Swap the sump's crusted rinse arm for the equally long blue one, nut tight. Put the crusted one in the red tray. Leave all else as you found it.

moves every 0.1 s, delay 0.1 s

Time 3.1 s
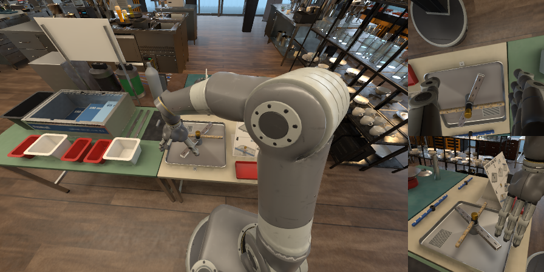C551 R467647350500600500405500531152t500408676i530590678m500590678r470590678e528532287

hold
Ri500503499r500503499
Ri500513494r500513494
Ri500520490r500520490
Ri500528482r500528482
Ri500522485r500522485
Ri500515489r500515489
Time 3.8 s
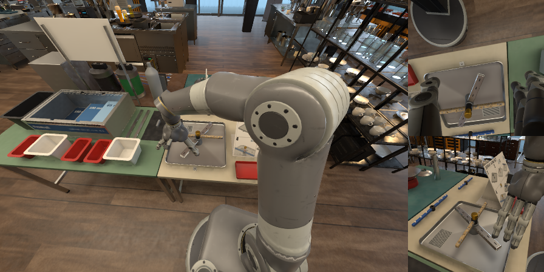C551 R467647350500600500405500531152t500407676i530613666m500590678r470613666e528532287

Ri500508494r500508494
hold
Rt500501500m500499500
R501500502500507500500t500509500m500491500
R503501506500518500500t500512500m500488500
R506503513500530500500t500511500m500489500
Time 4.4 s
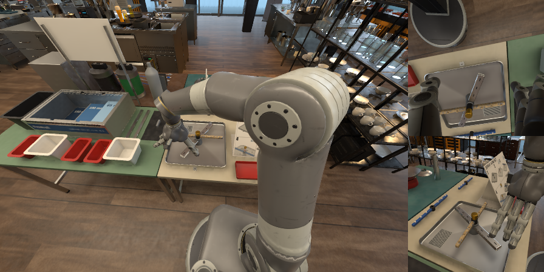C551 R468647351500600500408500539149t500412677i530624658m500585679r470624658e528533288

R509505519500541500500t500509499m500490499
R511506525500547500500t500508499m500489499
R514507530500548500500t500507500m500489500
R516509534500548500500t500507500m500488500
R517510537501548500500t500507500m500487500
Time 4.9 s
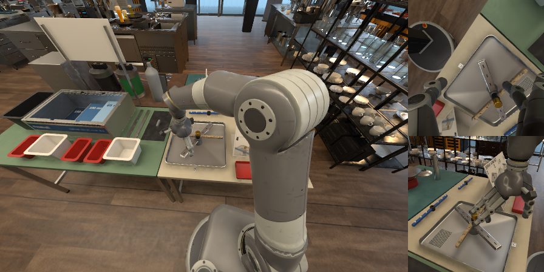C551 R474651364500600499467501594119t500425676i530624658m500567678r470624658e524537295

R517510538501547500500t500508500m500488500
R517511537501547500500t500508500m500488500
R517512536501548500500t500508500m500488500
R516512534501548500500t500509500m500488500
R514512530501547500500t500509500m500488500
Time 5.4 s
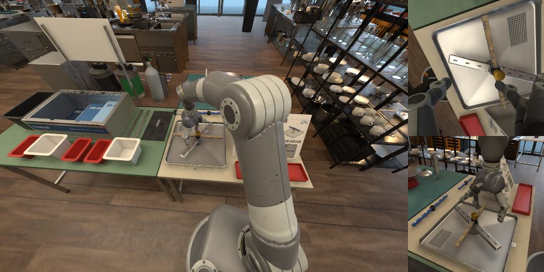C551 R483657385501600499557500582091t500435676i530624658m500549678r470624658e519545306

R512512526501548500500t500510500m500488500
R509512519501548500500t500510500m500488500
R506511512501548500500t500510500m500495500
R503511506501548500500t500511500m500495500
R501511502501547500500t500511500
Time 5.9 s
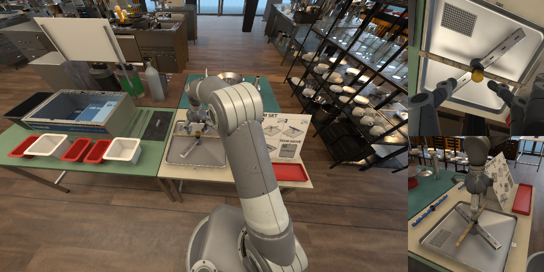C551 R489664396500600499600500501063t500448676i530624658m500535678r470624658e513552311

R500509500501547500500t500512500
R500508499501548499500t500512500
R500507499500548499500t500504499i500500499m500493499r500500499
R500506500500548500500t500512497i500497502m500480494r500497502
R500505500500548500500t500504499i500501499m500497499r500501499
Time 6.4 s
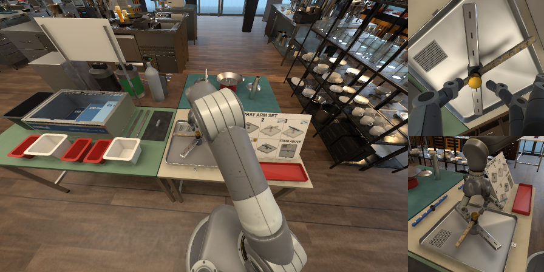C551 R489668396500600500567500426047t500462676i530623658m500532678r470623658e505555309

R500503499500548500500i500503497m500506501r500503497
R499501500500542500500t500499501i500507494m500513503r500507494e481508494
R500501500500532499500i500505496m500508502r500505496e477511493
R500500500500520499500i500505496m500503501r500505496e480510493
R500500500500508500500
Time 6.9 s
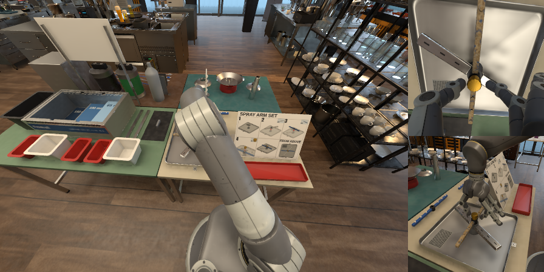C551 R488670396500600500487500401044t500465676i530623659m500533678r470623659e493561306

Re494503498
R501500500500500500500i500501499r500501499
Rr500502498
Ri500502498
hold
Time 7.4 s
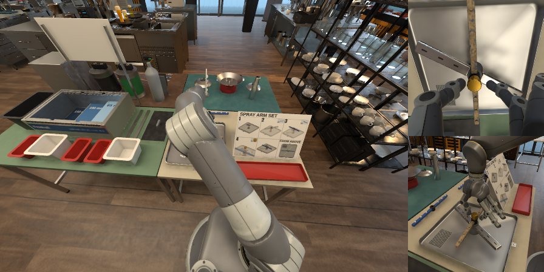C551 R488670396500600500482500402045t500465676i530623658m500533678r470623659e491562306

hold
R500502501t500505500i500502498m500494500r500502498
R501504502t500512500m500487500e495505500
Rm500487500e493506499
Rt500511500m500493499
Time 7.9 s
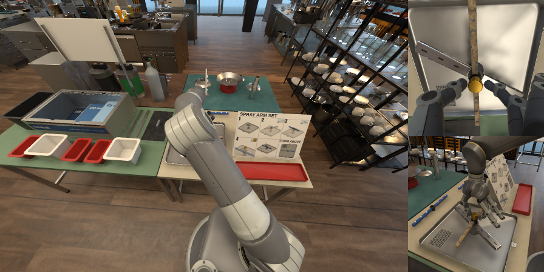C551 R489671397500600500483500402028t500472676i530622659m500524679r470622659e490563306

Rt500506498i500501499m500489496r500501499e494504498
Rt500516493i500498501m500474488r500498502
Rt500526488i500494504m500460479r500494505e494504497
R500500500t500526488i500493506m500460479r500492506
R500499500500497500500t500528488i500494504m500459479r500491506
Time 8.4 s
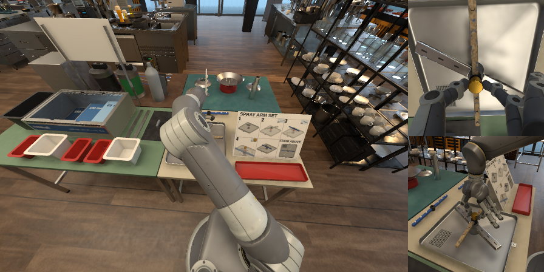C551 R489671397500600500483500402025t500474675i530613667m500522678r470616665e487565305

R500499500500494500500i500496502r500494504
R500499499501490500500i500497502r500498501
R500499499501484500500i500493505
R500499500500474500500i500492505r500503498
R500499500500464500500i500495503
